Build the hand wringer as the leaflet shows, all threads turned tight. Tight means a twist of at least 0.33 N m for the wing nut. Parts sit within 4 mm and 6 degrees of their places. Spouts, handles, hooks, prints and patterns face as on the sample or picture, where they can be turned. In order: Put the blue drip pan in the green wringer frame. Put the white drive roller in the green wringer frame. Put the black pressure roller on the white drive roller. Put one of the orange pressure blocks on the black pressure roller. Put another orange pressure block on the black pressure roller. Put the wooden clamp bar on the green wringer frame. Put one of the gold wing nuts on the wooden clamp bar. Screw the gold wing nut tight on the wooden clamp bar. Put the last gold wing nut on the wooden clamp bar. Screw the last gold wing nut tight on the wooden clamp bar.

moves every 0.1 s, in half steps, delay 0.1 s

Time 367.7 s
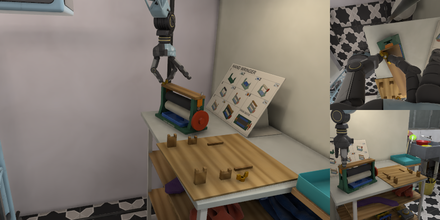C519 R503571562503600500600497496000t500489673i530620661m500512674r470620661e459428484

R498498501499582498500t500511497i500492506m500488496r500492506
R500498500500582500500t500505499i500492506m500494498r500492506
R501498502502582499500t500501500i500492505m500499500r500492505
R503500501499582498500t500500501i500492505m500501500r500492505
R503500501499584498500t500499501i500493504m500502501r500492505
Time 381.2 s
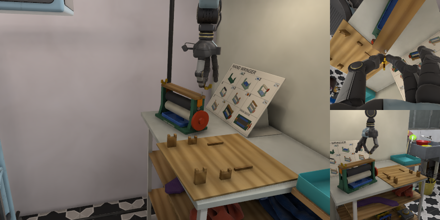C519 R545563513501600502548497588001t500486675i530595677m500510678r470596676e522412433

R482516513
R484516512502502499500
R488516508
R494514505
R498512501
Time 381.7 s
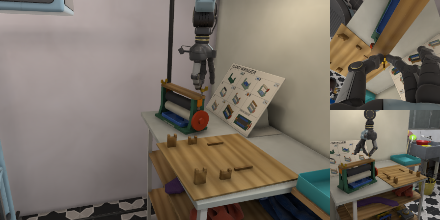C519 R541567516502600503549496587001t500486675i530595677m500510678r470596676e521414437

R500510500
R501508497
R502506499
hold
hold
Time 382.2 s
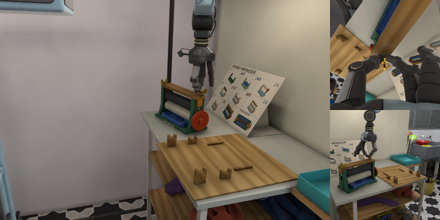C519 R541570517502600503549496587001t500486675i530595677m500510678r470596676e521416438

hold
Rt500505498m500493497
Rt500499500m500499500
Rm500501500
Rt500499500
Rt500499500m500501500
Rt500499500m500501500
Rt500495500i500502499m500505500r500502499
Rt500491500i500516491m500509500r500515492
Rt500489500i500517491m500512500r500517490
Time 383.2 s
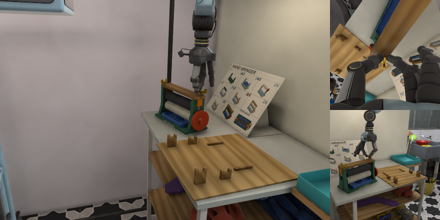C519 R541570516502600503549496587010t500482676i530596676m500515678r470597676e521416438

Rt500488500i500516490m500512500r500516490
Rt500488500i500515489m500512500r500512491
Rt500488500i500512490m500512500r500512491
Rt500490500i500510492m500510500r500509493
hold
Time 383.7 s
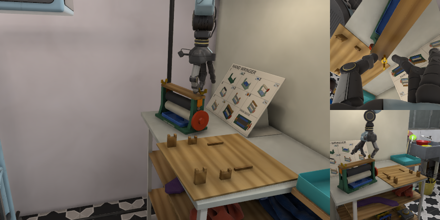C519 R541570517502600503549496587044t500465676i530621660m500533678r470621660e521416438

Rr500502498
hold
R508498498m500501500r500502498
R525494497r500504497
R524494508
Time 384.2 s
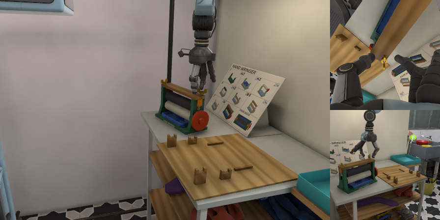C519 R542569516502600503549496587054t500461676i530625657m500537678r470622660e522416437

R503498532500502500500r500502498
R488500553500504500500
R499500561500506500500
R528500547500506500500
R550500529500506500500e508540507
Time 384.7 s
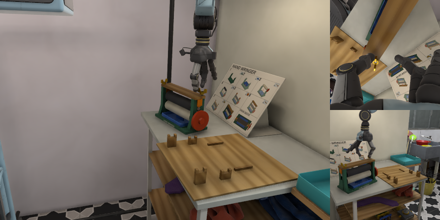C519 R544569527501600503551497586055t500459676i530625657m500538678r470625657e520423443

R559500507e518532491
R554502482502504499500t500502500e521514479
R540500460502506499500t500503500e521492470
R521500443502506499500e517474467
R495498440499504498500e508462471
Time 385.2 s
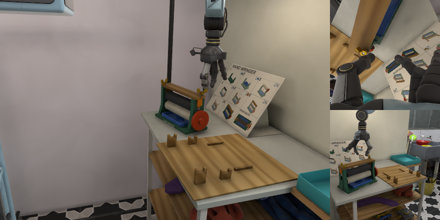C519 R556569524502600503556497583053t500462676i530625657m500538678r470625657e524425438

R466500450500504500500
R449500474500504500500t500497500
R444500499500506500500
R450500525t500496500
R467500545498506501500
